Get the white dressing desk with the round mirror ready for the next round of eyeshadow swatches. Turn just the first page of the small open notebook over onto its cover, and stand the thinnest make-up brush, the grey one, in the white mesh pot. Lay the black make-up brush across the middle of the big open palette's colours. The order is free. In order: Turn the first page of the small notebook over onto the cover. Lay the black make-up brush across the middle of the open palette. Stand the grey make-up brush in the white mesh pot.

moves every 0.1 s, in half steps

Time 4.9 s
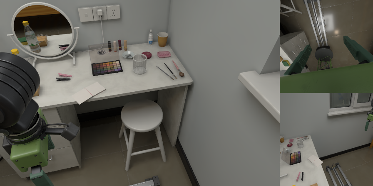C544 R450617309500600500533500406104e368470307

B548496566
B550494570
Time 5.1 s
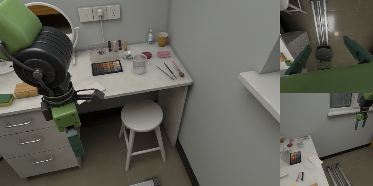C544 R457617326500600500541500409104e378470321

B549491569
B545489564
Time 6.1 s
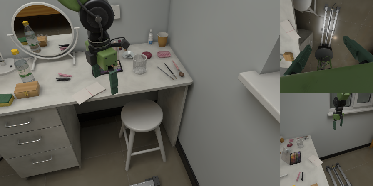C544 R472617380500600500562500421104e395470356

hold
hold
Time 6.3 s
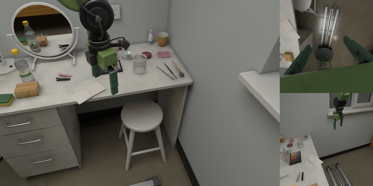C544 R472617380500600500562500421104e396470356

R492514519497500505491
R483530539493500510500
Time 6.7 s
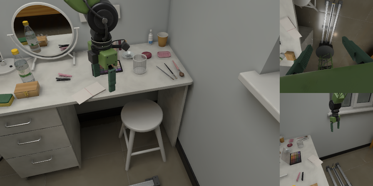C544 R468623389492600495561501421095e399474363

R471554572487502516500
R472554575486502517500
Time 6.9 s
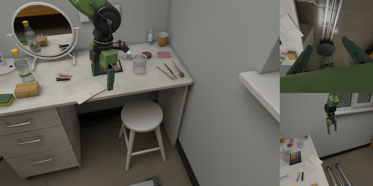C544 R465630397486599490561500420095e402480371

R470554574488500518500
R473554573489500517500
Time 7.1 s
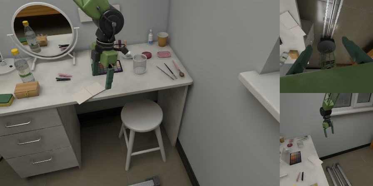C544 R462635406480597485561501420095e406486379

R473554573489502517500
R471554572489502517500
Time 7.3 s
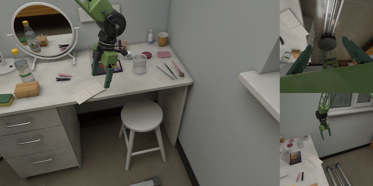C544 R459641414473595481560501420095e408493387

R471554572489500517500
R473554573489500517500
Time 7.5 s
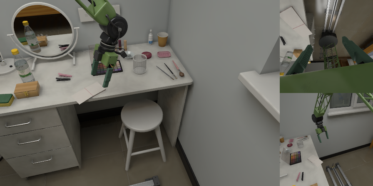C544 R455647421468592477560501420095e411500394

R473554573487502516500
R473556573487502516500
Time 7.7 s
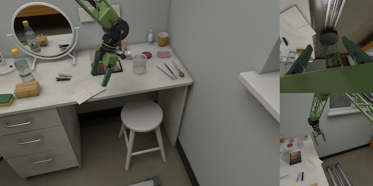C544 R453651427463589474559501419095e413508402

R473556573489502517500
R473556571488502518500
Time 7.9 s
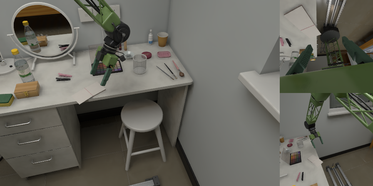C544 R450659437456584469559501419095e414517410

R473554571488502518500
R474556572489500517500
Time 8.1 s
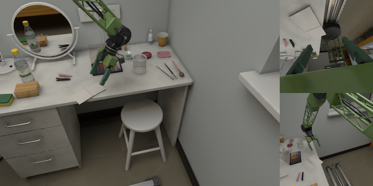C544 R447665445451580465558501419095e416527418

R474558569489500517500
R474558564487502516500
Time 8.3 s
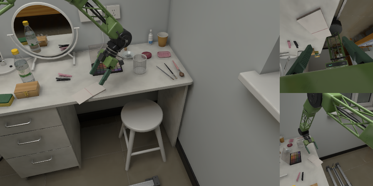C544 R444671453446575462558500419095e417537425

R481552550490502512500
R487542534493500510500
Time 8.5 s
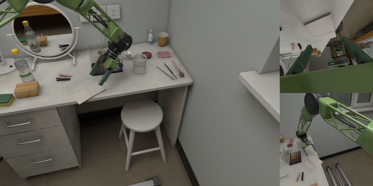C544 R442677458443571459558500418095e417547430

R493524514
R497508505
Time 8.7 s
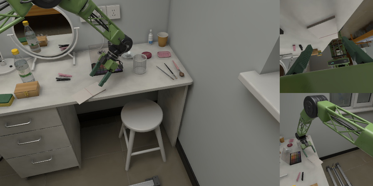C544 R441679459442570458558500419095e417552432

hold
hold
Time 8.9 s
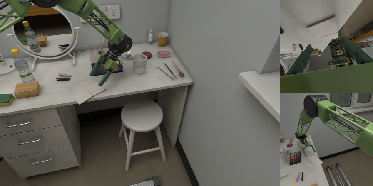C544 R441678459442570459558500419095e417552432

R502530501499502502500
R502554501
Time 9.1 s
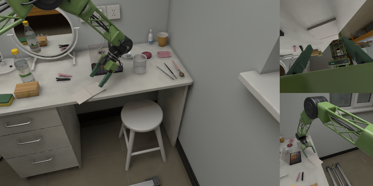C544 R441683459441569459557500418095e418554432

R502558501
R500540500
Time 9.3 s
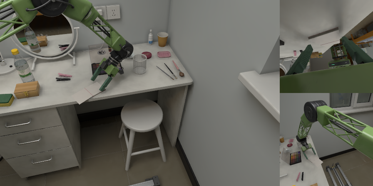C544 R441688459441569459557500418095e419560433

R500526500
R500518500
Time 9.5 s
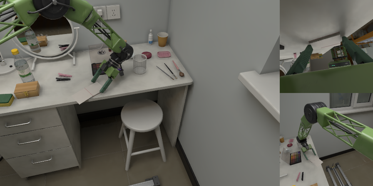C544 R441691459441569459557500418095e420562434

R498506503
R494500506502498497500
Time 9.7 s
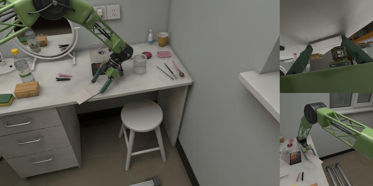C544 R441691459441569459557500418095e420563434

R491494506510496488500
R489486505519492479489
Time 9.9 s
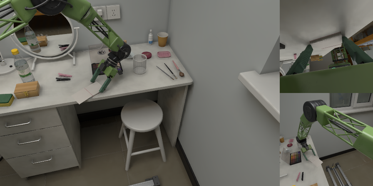C544 R440690460446575461559501419095e418559434

R489484502522490474500
R490486501520488473500
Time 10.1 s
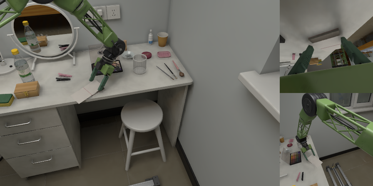C544 R439689461455583466563501422087e415549434

R494486498520492473500
R494486498521498476500
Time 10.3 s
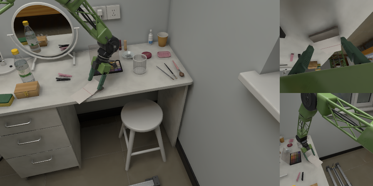C544 R438687460465589471565501424087e411540433

R495486497523500477497
R497486498520500477497
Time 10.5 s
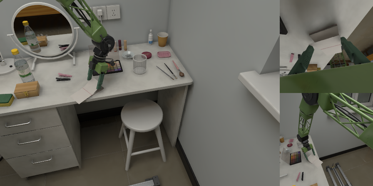C544 R438686460472594479565502424087e409532430

R498490499512500486497
R498498499
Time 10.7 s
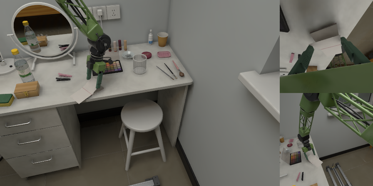C544 R437685460476595482565502424087e407528429

hold
hold
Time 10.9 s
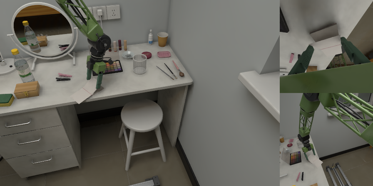C544 R437685460476595482565502424087e407528429

hold
hold
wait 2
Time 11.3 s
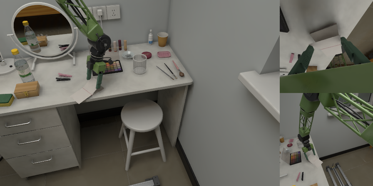C544 R437685460476595482565502424087e407528429

R498496499507500493500
R497494498513500484500
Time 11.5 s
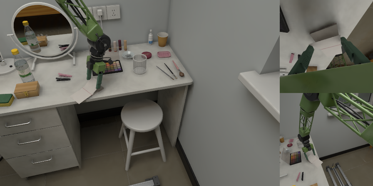C544 R437686460477596483565502424087e406526428

R496488495516500479500
R496490495521500476500
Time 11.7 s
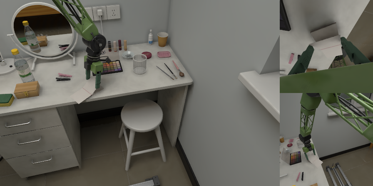C544 R437684459483598488565502424087e404522427

R494486494522500474500
R491486492520500473500
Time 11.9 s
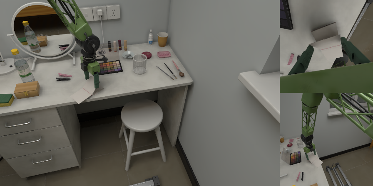C544 R436683458495600498565502424087e402516425

R491490492522500471500
R491488492523500472500
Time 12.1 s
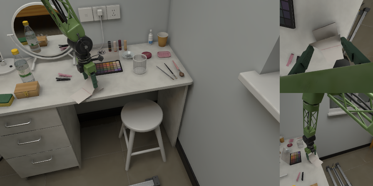C544 R435682458506600506565501424087e399512423

R491488492522500474500
R491492492522500474500
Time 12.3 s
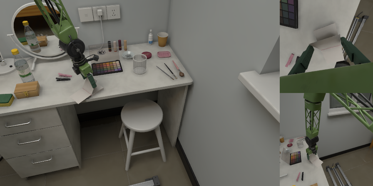C544 R434680457516598515565501424087e398509422

R489492491524498475500
R489492491524498475500
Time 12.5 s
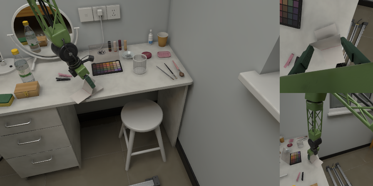C544 R433680456525594524566501425087e397508422

R489494491524500475500
R488496492525500476500
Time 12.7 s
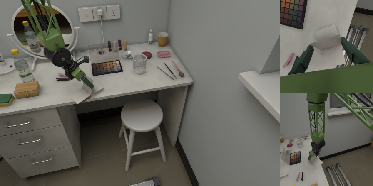C544 R432679455531590530566502425087e398509422

R489496491525498476500
R489496491524498475500
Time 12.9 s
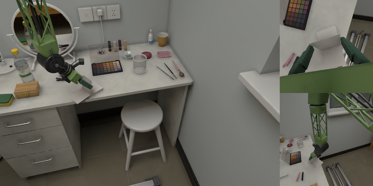C544 R431678454539584538566503425087e399511423

R488498490525500473500
R488500490525500473500
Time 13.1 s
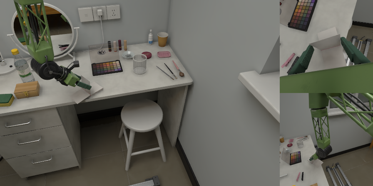C544 R430678453547576546567503426086e401516425

R489502491525500473500
R489502491525500473500
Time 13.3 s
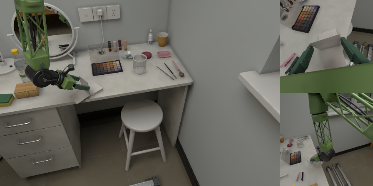C544 R428678451555564554568504426086e405523428

R489504491522500474500
R489504491522500474500
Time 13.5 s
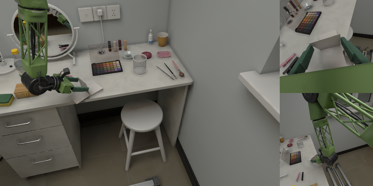C544 R427678450561553559568504427086e408532431

R490504493520500477500
R493504496517500482518
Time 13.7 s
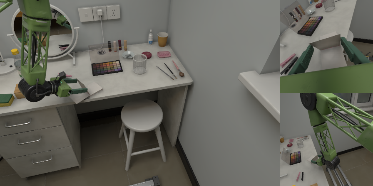C544 R426678449565543563568503427086e410541434

R497504498509500489500
hold
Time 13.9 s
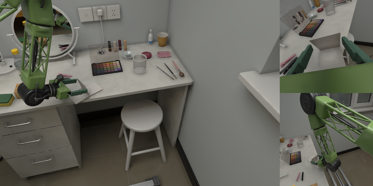C544 R425679449567538564568503427099e412546435

hold
hold
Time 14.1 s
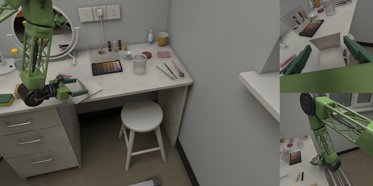C544 R425679449567538564568503427104e412546435

hold
R491490492
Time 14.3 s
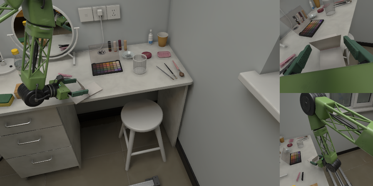C544 R425679449567538564568503427104e412546435

R482476483499500502500
R475462476497500505500
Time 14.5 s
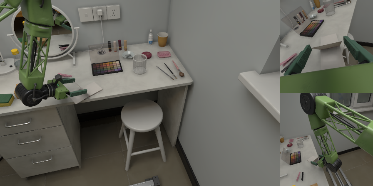C544 R424677448567538564568503427104e411544435

R474452473492500509500
R480444480487500513500
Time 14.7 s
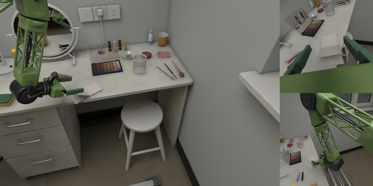C544 R421671444565542563568503427104e409537432

R487440487485500516500
R491442492485500516500
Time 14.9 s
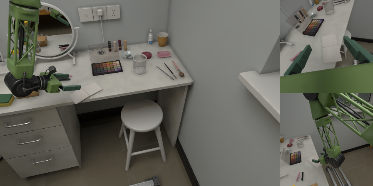C544 R419665443563549560568503427104e404523428

R494448494486500514500
R497460498490500512500
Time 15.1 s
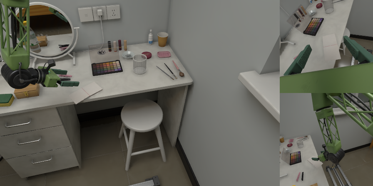C544 R418659442560556558568503427104e399511423

hold
R500496500
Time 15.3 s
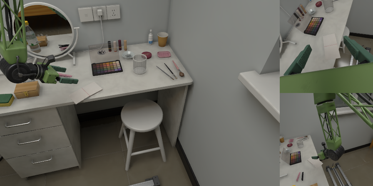C544 R418656442559558556568503426104e397506421

hold
hold
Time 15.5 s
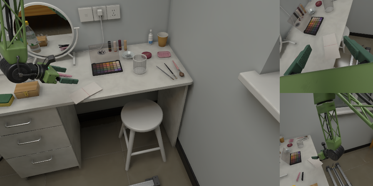C544 R418656442558558556568503426104e397506420

B502499500
B511495502
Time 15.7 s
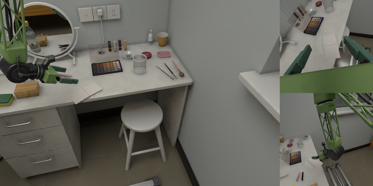C544 R418656442558558556568503426104e397506421

B524489505
B537483508
